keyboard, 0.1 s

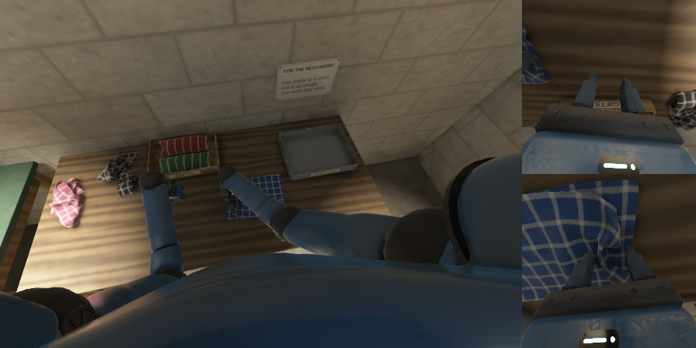R -125 905 366, 0 100 0, -98 0 -20, 59. L -353 811 326, -2 99 13, -100 -2 -2, 43. Base. Camera 928, 0 88 48, 100 0 0

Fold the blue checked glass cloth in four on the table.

R> r1
